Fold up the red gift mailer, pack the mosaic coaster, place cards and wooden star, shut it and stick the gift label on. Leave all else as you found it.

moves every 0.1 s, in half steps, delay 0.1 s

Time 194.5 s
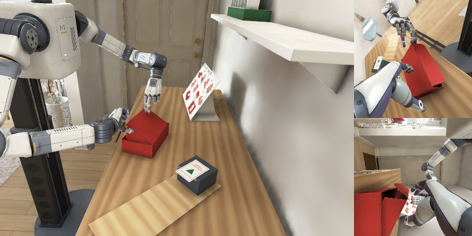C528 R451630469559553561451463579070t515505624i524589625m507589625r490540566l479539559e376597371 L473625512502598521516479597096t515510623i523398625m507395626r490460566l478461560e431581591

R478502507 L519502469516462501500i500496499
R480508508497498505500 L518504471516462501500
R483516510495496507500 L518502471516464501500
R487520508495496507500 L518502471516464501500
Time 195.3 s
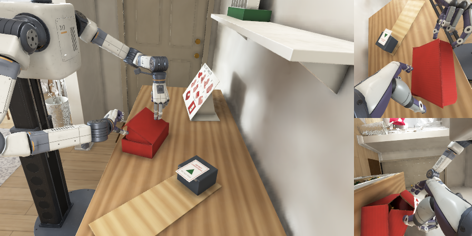C528 R444635472553560560451464579070t515505624i524589625m507589625r490540566l479539559e375597371 L479625501485591539470458586096t515512623i523394624m507394626r490460566l478461560e441582575

R498516503503492507500 L518510471516464501500
R501516503503492507500 L518520471516464501500
R502514501504490505500 L516532472517464500500
R502512501505490503500 L515544474517464500500
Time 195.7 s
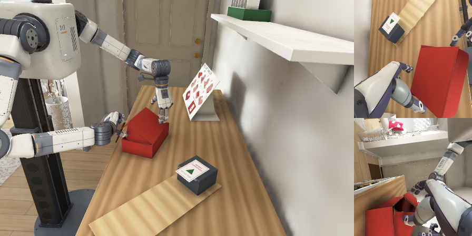C528 R444638473547561564448460576070t515505624i524589625m507589625r490540566l479539559e377598372 L482628496473586543450449570096t515512623i523394624m507394626r490460566l478461560e445582565

R501512498507490505500 L515552474516464501500
R501510498507492505500 L514558476514464500500
R504508498507492505500 L511560476514466500500
R503508499507490505500 L505556486510478500500
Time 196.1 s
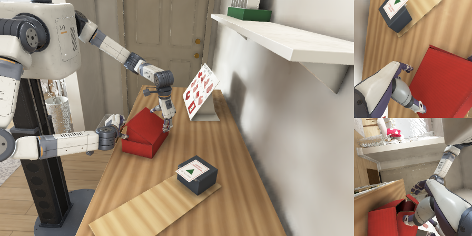C528 R444640473541559569445456571070t515505624i524589625m507589625r490540566l479539559e378600375 L485638491461581544436442550096t515512623i523394624m507394626r490460566l478461560e446584554

R503508499507490505500 L499548494
R502506501505494503500 L497530501501498498500
L497514501
hold
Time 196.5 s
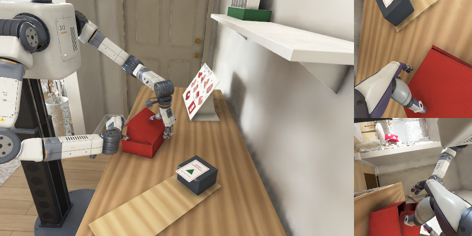C528 R444641473536557574443451566070t515505624i524589625m507589625r490540566l479539559e380602377 L485646490458579544433440543096t515512623i523394624m507394626r490460566l478461560e445587549

hold
hold
hold
hold
hold
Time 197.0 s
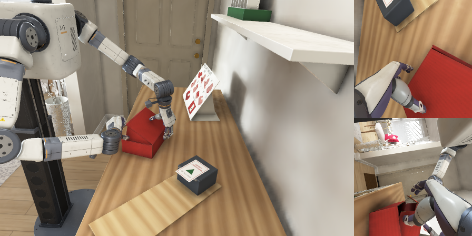C528 R444641473536557574443451566070t515505624i524589625m507589625r490540566l479539559e381602377 L485646490458579544433440543096t515512623i523394624m507394626r490460566l478461560e445587549

hold
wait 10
R502506497505494503500 L494500501e503496507
R505510493512486508500 L488500504
R506514492515482510500 L485500504
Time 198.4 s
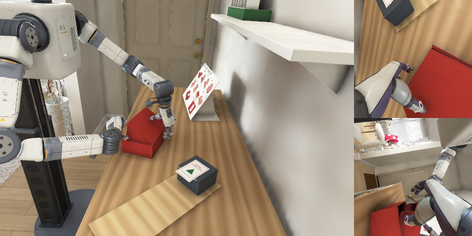C528 R444642473535557574442451565070t515505624i524589625m507589625r490540566l479539559e381603377 L484646490458579544433440543096t515512623i523394624m507394626r490460566l478461560e445587549

R506514495513484509500 L485500504
R503512502502502501500 L491500503
R500512510490520493500t502497500e475496490 L496500499
R497510515484532489500t503495500e456490482
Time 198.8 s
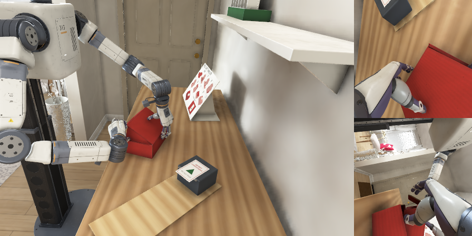C528 R445644472526553581440443556066t512508624i524589625m507589625r490540566l479539559e385605381 L482646490458579544433440543096t515512623i523394624m507394626r490460566l478461560e444587551

R499510516482534488500t505494501
R501510516482536488500t506493501
R504512515482538488500t506492500
R505512513482538490500t507491500
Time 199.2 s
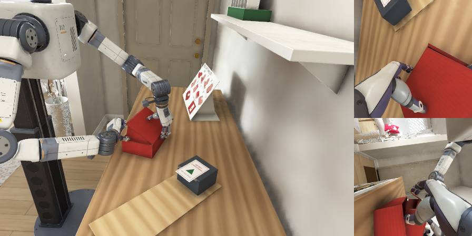C528 R445645474547558566450456574066t512509624i524589625m507589625r490540566l479539559e376603378 L481646490458579544433440543096t515512623i523394624m507394626r490460566l478461560e444587551

R506512512481538492500t508491500
R508512510485536494500t508490500
R509510508488532497500t509488499
R510508507491530499500t510487499r500500501e483508510
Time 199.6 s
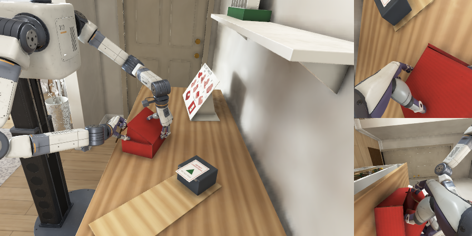C528 R447646476565561546467468589066t512509625i524589625m507590625r490540565l479539559e372602376 L481646490458579544433440543096t515512623i523394624m507394626r490460566l478461560e444587551

R510506507491532499500t511487499m499499500e442532550
R510508507491534499500t511486499e408546585
R508508503493526500500e426534573
R505508496
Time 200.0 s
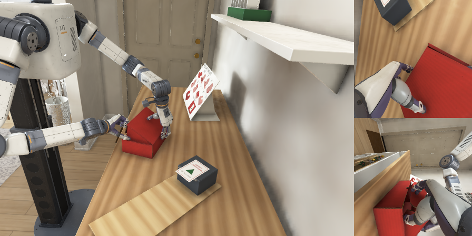C528 R449647478574562528484475596068t513507624i524589625m506590625r490540566l479539559e363606384 L482646490458579544433440543096t515512623i523394624m507394626r490460566l478461560e444587551

R503508492501506503500t511488499
R503508492m500499501
Rt511488499 L501502498
Rt512489499
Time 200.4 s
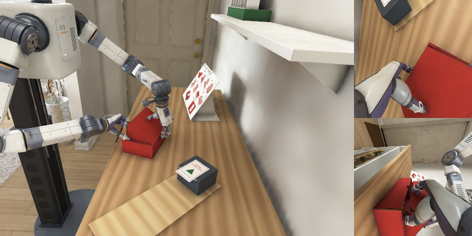C528 R449647478575562523490476597071t513504624i524589625m506590625r490540566l479539559e358608389 L482646490458579544433440543096t515513623i523394624m507394626r490460566l478461560e444587551

Rt513489499
hold
Rt514490499 Lt500499500
hold
Rt515491499m499499500 Lt501497500
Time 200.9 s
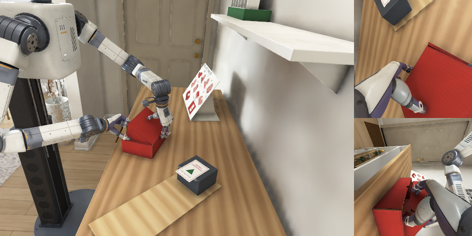C528 R449647478575562523490477597071t513504624i524589625m506589626r490540566l479539559e358608389 L481646490458579544433440543096t515512622i523394624m507394626r490460566l478461560e444587551

Lt501496501
Lt501496501
Rt516492499 Lt501495501
Lt501496501
Rt517492498
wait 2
Rt517493499m499498499
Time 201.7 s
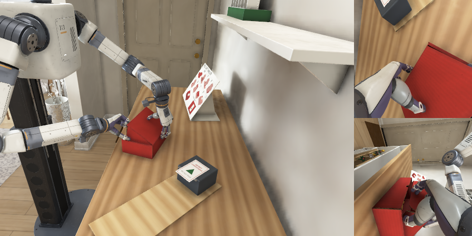C528 R450647477575562522490477597071t514504624i524589625m506590626r490540566l479539559e358608389 L481646491458579544433440543096t515511623i523394624m507394626r490460566l478461560e444587551

Rt518494499
Rt518495499
Rt517495499
hold
Rt516496499
Lt502497501
Rt515497499m500497500
Rt515497500m500497501
Rt514498500
R497510501499502502500 L500502500497500498500
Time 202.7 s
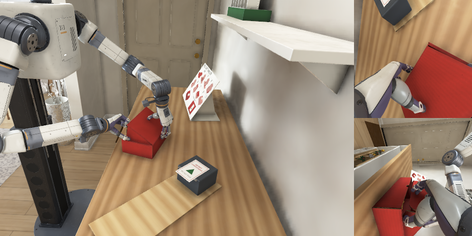C528 R450647477575562522490477597070t514505623i524589625m506590625r490540566l479539559e358608389 L482646490458579544433440543096t515511623i523394624m507394626r490460566l478461560e444587551

R499512502493504503500t514498500 L498504499495500494500
R499514502486502503500t514498500 L497506501492500490500
R497516501484500501500t514499500m500497500 L494508501492498487500
R494516501482494502500 L492508504491496484500
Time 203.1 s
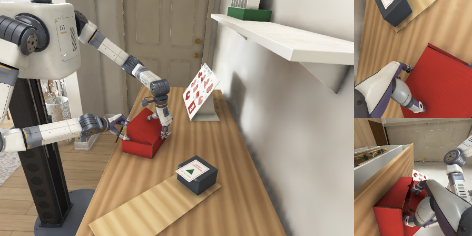C528 R450647477576562519490482598069t514505623i524589625m506589626r490540566l479539559e355610393 L481646490461582542431443545096t515511623i523394624m507394626r490460566l478461560e444588553

R494516501480490501500 L491510503490496483500
R496514499486492500500m499499500 L493510503490498486500
R497510498494496501500t514499501 L496508502t503498500
Rm499500500
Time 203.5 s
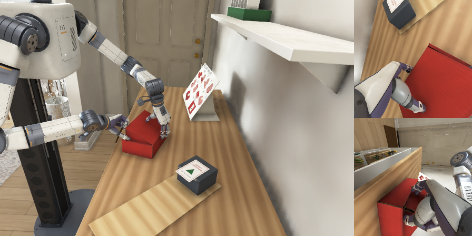C528 R449649478576563515485496599068t514506623i524589625m507588626r490540566l479539559e355611396 L480647490468587536425453547096t514510623i523394624m507394626r490460566l478461560e441590558

hold
Rt514499500
Rm499500500
Rt514498500
Rt515498500 Lt503498501
hold
Rt515497500
hold
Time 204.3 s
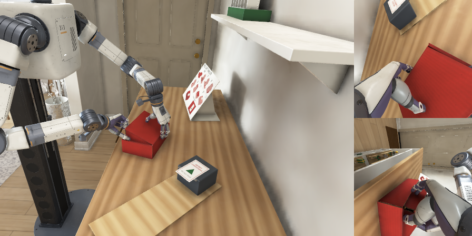C528 R449649478576564515484497599068t514506624i524589625m506589625r490540566l479539559e356611396 L480647491469588536425454547096t515510623i523394624m507394626r490460566l478461560e440590559

hold
Rm499500499 Lt503498500
Rt515496500
Rm499500500
Lt504498501
Rt516496499
hold
Rt516495499
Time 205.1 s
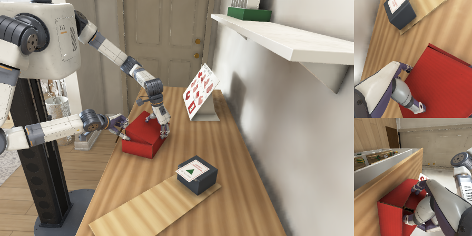C528 R449649478576564515484496599069t514506624i524589625m506590625r490540566l479539559e356611396 L480647491469588536425454547096t515510623i523394624m507394626r490460566l478461560e440590559

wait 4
Rt516495500
hold
Rm500499501
Rt516495499
R495506494
R485498487
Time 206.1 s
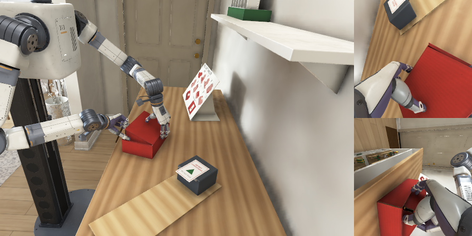C528 R449648478576563515484496599070t515505625i524589625m507589626r490540566l479539559e356611396 L480648491469588536425454547096t516510623i523394624m507394626r490460566l478461560e440590559

R474492482t516496499m499499500
R469484478 Lt502498500
R472474464501504503500t494503500e464474475 L498502499501498496500
R476468433498508506500t488504501m500500499e460462463 L497504501497498491500t502497501
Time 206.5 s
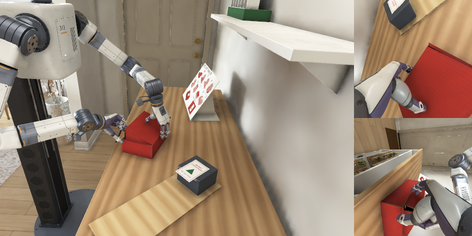C528 R444646474575564515484496599074t530500624i524589625m506589626r490540566l479539559e352609393 L480648491469588536425454547096t516510623i523394624m507394626r490460566l478461560e440591559

R484464407496514509500t487503501e462450445 L496506502496500488500
R490464394497516512500t492502500e473442433 L496508502496500485500t502497501
R506470395504518512500t496501500e491440428 L496508499496500485500
R529480398514520512500e513440424 L494508501494500484500
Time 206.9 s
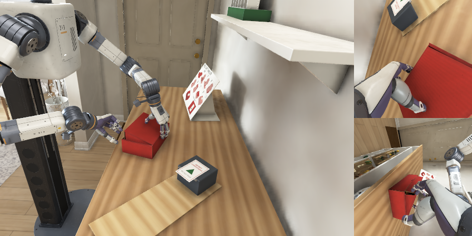C528 R441640456571570507493497600070t516504624i524589625m506589625r490540566l479539559e346600383 L480648491476591534421461548096t516510623i523394624m507394626r490460566l478461560e439591561

R552490407522522510500e537446426 L496508502494500484500
R566498414529522510500e553448430 L498508503496500485500
R572502421532522510500e561450435 L497510501496500485500
R573502422532522510500e551464455 L497508501496500485500
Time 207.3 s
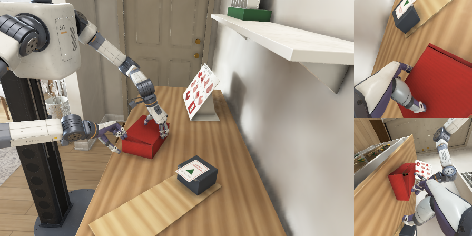C528 R451638439567574509508481598070t515504624i524589625m506589625r490540566l479539559e351588368 L480649491485594531418470549096t516510623i523394624m507394626r490460566l478461560e436593565

R573504422530524509500e526500491 L496508502494500484500t501497500
R573502422532524507500 L498506503494500484500
R571502425533522508500 L496508502496500485500t501497501
R570500427533522508500 L497506501495500487500
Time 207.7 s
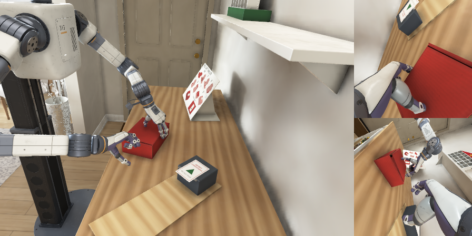C528 R465638424564575515524462589070t515504624i524589625m506589625r490540566l479539559e358587365 L479650491494596528416480550096t516509622i523394624m507394626r490460566l478461560e433595568

R572502423532522510500 L499508502496500488500
R573504422532522510500 L499508502495500489500t501498500
R570502422532522510500e546528517 L499508502497500491500
R569502424532522510500e551522513 L500506500498500492500
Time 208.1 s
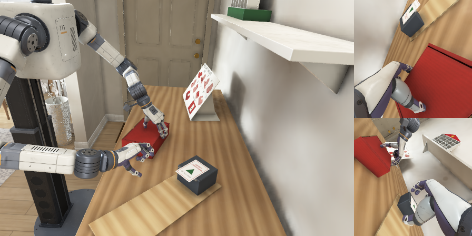C528 R479639409562575523539446574070t515504624i524589625m506589625r490540566l479539559e362596371 L479651491501597526414487550096t516509623i523394624m507394626r490460566l478461560e431596570

R573504426533522508500e559522516 L500504500499498494500t501498501
R577510434532522507500
R580520458529518503500
R579534498525512495500
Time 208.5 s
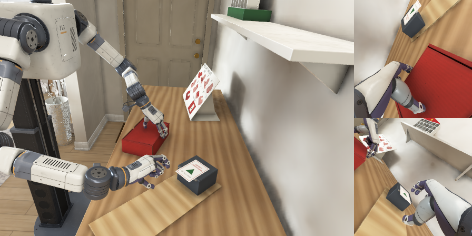C528 R493640396561573530552434554070t515504624i524589625m506589625r490540566l479539559e374601375 L479651490503597525414490550096t514510623i523394624m507394626r490460566l478461560e430596570

R563536524517506492500
R535522524507502493500
Lt503497500
hold
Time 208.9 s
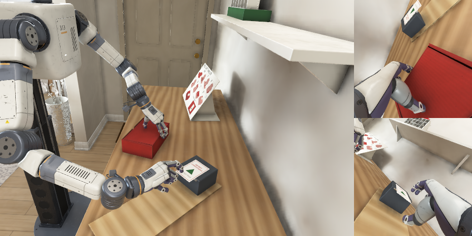C528 R504645399565567536551427545070t515504624i524589625m506589625r490540566l479539559e387607385 L479651491503597525414489550096t515510623i523394624m507394626r490460566l478461560e430596570

Lt503497501
hold
Lt504498501
hold
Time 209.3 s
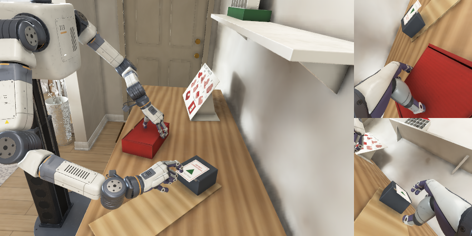C528 R504645399565567536550427545070t515504624i524589625m506589625r490540566l479539559e387608385 L479651491503597525414490550096t515510623i523394624m507394626r490460566l478461560e430596570

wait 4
L501504503499500497500t504498501
hold
hold
L499506502
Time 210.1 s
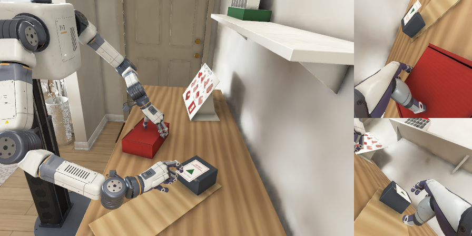C528 R504645399565567536550427545070t515504624i524589625m506589625r490540566l479539559e387608385 L479651491503597525414490550096t515510623i523394624m507394626r490460566l478461560e430596570

hold
hold
hold
hold
Lt504498500
hold
Lt504499500
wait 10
R507504505t500504500i500495500m501496500 L502486501t502493503i500504501m499504499
R512508508t500512500i500487500m501488500 L504464501t500480503i500512502m499512500
R515510513500498500500t500512500i500487500m500488500 L509444504497506498500t499483502i500514501
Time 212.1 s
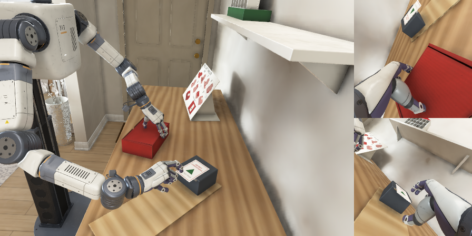C528 R504645399565567535550427545069t515505624i524588625m506588625r490540566l479539559e387608386 L479651491503597526414490550096t517508623i523395625m507395626r490460566l478461560e430596570

R515510513t500511500i500488500m500488500 L509440511496512499500t498490500i500512500m500512500e516470530
R515506513t500510500i500488500m500488500 L506458523492522502500t499494499i500509500m500511500e507464551
R514504512t500509500i500495500 L506478533489532502500t499493499i500510500m500512500
R512502511t500508500i499495500m500495500 L507492539488536504500t500491500i500511500m500512500
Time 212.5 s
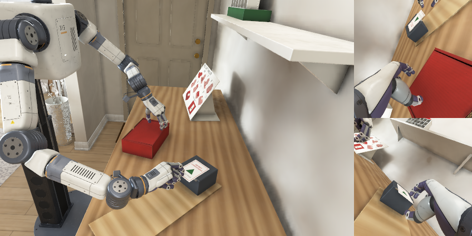C528 R507647401565567536550427546038t515519624i524571625m507572625r490540566l479539559e390608388 L481641493506597522418492557065t515491625i523412626m506410625r490460566l478461560e433591575

R512502511t500503500m500498500 L509494540488538504500t500490500i500510500m500512500
R512500511t499500500i500499500 L507494539487538505500t500491500i500512500m500512500
R512502511t500505498i500497499m500496499r500500499l500500499 L507494539485538504500t500491500i500513500m500512500
R512502511t500501500i501500500m499500500r499500500l500500501 L507494539485538504500t500490500i500514500m500513500
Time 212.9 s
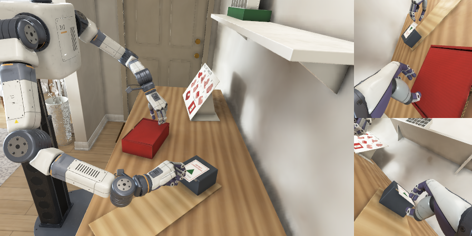C528 R509647404565567536550427546027t515525625i523567625m507567625r490540566l479539559e393608389 L482639500508599513435495576039t515480625i523425626m506426626r490460566l478461560e430584588

R512500511t500506499i500497500m500498500r500500499l500500499 L507494539486538503500t500489500i500507500m500511500
R512500511t501511498i499495499m500496499r500500497l501500498 L507496539488536504500t500495500i500506500m500506500
R510500510t500499500i500501500m500501500r500500501l501500500 L509496540488536504500t500496499i500504499m500503499
R509502508l500500501 L511494541488538504500t500496499i500505499m500503499
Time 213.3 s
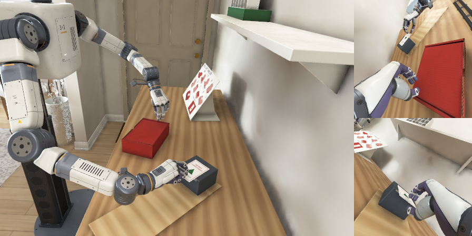C528 R512647406565567536550427546017t516532623i524564625m506564625r490540565l479539558e395609390 L483638507507600502456502590015t515468625i523438626m506440626r490460566l478461560e428576597

R509500508i500503501r500500502 L509496540488538504500t501491497i500505498m500505498r500500498l501500498
R509500508 L508494537485538504500t500499500i500501500m500501500r500500501l501500500
R509500508e508496496 L508496537485538504500i500498501m500498501r500500501
R510500507e508496496 L508496537486538503500l500500501
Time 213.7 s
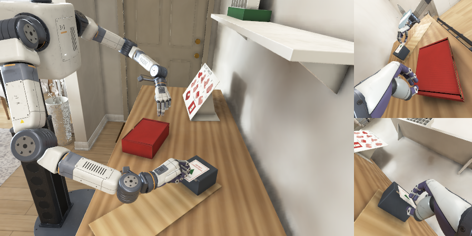C528 R513647408565567536550427546024t515528624i523566625m506566625r490540566l478539559e396609391 L485637514504600492480509598004t515462623i523443624m506443624r490460565l479461559e427572601

R508500506e508498498 L508496535488536504500
Re505502503 L506496523492526502500
hold
R500500500
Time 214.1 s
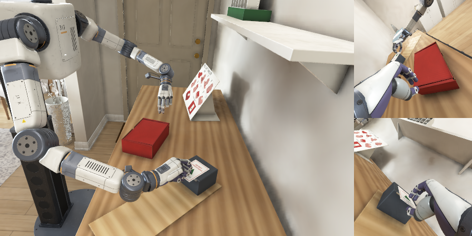C528 R515647409565567536550427546024t515527624i523566625m506566625r490540566l478539559e398608391 L486636521500599483502517598010t515465624i523441626m506441625r490460566l479461560e427574600

hold
hold
hold
Rt500504500i500495500m500496500
hold
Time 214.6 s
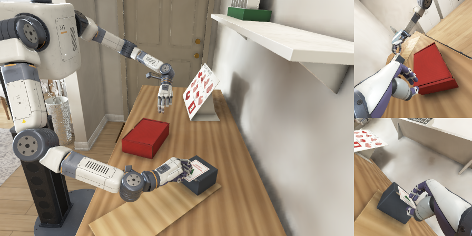C528 R515647409565567536550427546024t515527624i523566625m506566625r490540566l478539559e398608391 L486636521500599483503517598010t515465624i523441626m506441625r490460566l479461560e427574600

Ri500495500m500496501
Rt500503501i500495500m500496501
Ri500495500m500495500
Rt500504501i500494500m500494500
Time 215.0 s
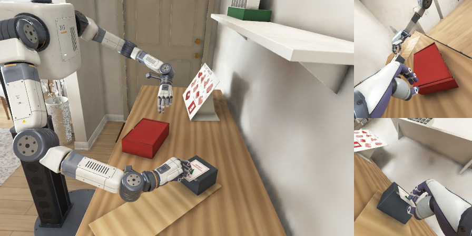C528 R515647409565567536550427546014t515532624i523560626m506561626r490540566l478539559e398608391 L486636521500599483503517598010t515465624i523441626m506441625r490460566l479461560e427574600

Rt500506500i500494500m500494500
Rt500506500i500494500m500494500
Rt500504499i500498499m500497499
Rt500508497i499495498m500498498r500500499 L500500500
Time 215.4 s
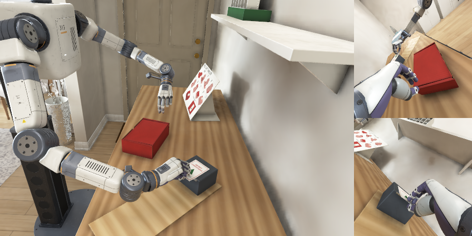C528 R515647409565567536550427546004t515536625i524555626m506554626r490540566l478539559e398608391 L486636521500599483503517598010t515465624i523441626m506441625r490460566l479461560e427574600

Rt501514494i498492496m500495496r500500497l501500497
Rt501517494i497489496m500493496
Rt501514495m499492496r500500497
Ri498489496r500500497l501501497
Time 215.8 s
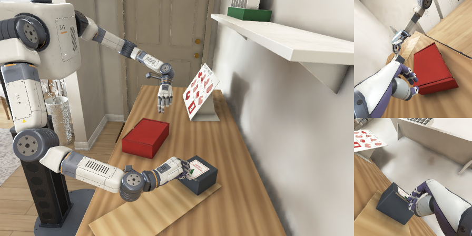C528 R515647409565567536550426546000t515540623i524554626m507554625r490540564l479539557e398608391 L486636521500599483503517598010t515465624i523441626m506441625r490460566l479461560e427574600

Rt502512496i498489495
R500506500r500500497l500500498
Rr500500497l500500498
hold
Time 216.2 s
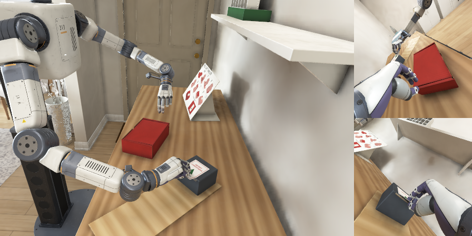C528 R515646409565566536550426546000t515540624i524554626m506553625r490540561l479540554e398608391 L486636521500599483503517598010t515465624i523441626m506441625r490460566l479461560e427574600

R500502500
R500494500r500501498l500501498
R500484500
R498474499
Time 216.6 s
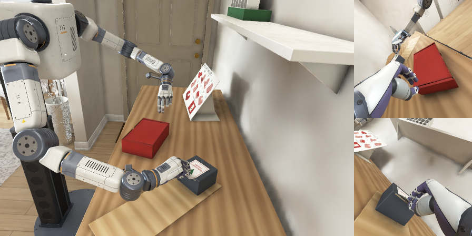C528 R515646409565566536550426546000t515541624i524554625m506553624r490540558l479540552e397608391 L486636521500599483503517598010t515465624i523441626m506441625r490460566l479461560e427574600

R498460499i497490496r499501499l500501499
R497446498
R498436499
R501432498t502513495r500502500
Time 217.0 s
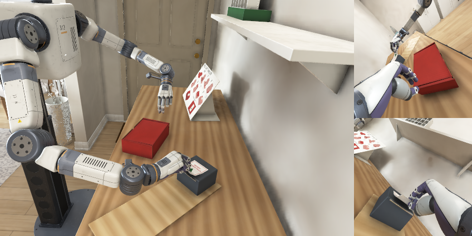C528 R515639409565567536550427546000t515541624i522552625m505552624r490541556l478542551e395607387 L486636521500599483503517598010t515465624i523441626m506441625r490460566l479461560e427574600

R495428504500504500500e477474455
R483426515500510500500
R467442531501520498500
R456468547501532496500
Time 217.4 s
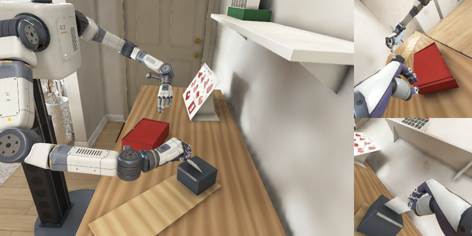C528 R514625410566567534552427545000t515541624i522552625m505552624r490543556l478542551e391602379 L486636521500599483503517598010t515465624i523441626m506441625r490460566l479461560e427574600

R449490557501538496500
R447496563501540496500e467460453
R446498560502542494500e487464459
R446504558502542497500e490496493
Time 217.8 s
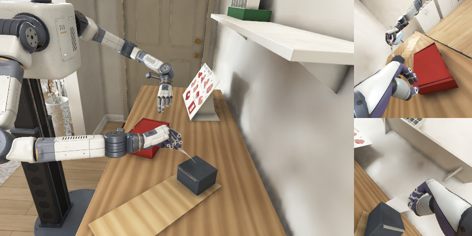C528 R505621419573565518559425532000t515541624i522552625m505552624r490543556l478542551e380598372 L486636521500598483503517598010t515465624i523441626m506441625r490460566l479461560e427574600

R446504558502542497500t501512495r500500499
R448502559499542497500
R448502561499542497500
R448502561499542497500
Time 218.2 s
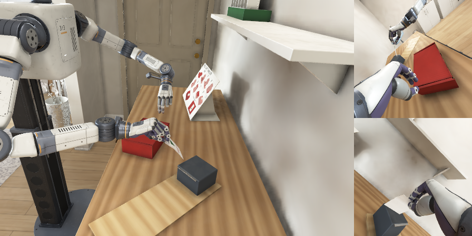C528 R494621430577563498563424513000t515541623i522551625m505552624r490543556l478542550e377601375 L486636521500599483503517598010t515465624i523441626m506441625r490460566l479461560e427574600

R450500563501542496500
R449502567501542496500
R448502579501538498500
R453504589500534500500
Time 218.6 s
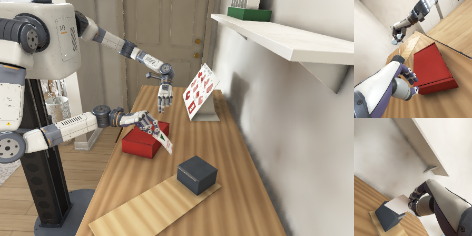C528 R484621441575562476563422495000t515541623i522551625m505552624r490543556l478542550e371614396 L486636521500599483503517598010t515465624i523441626m506441625r490460566l479461560e427574600

R460504597499526502500
R469506598501516503500
R476508598502508504500
R480508596502504504500
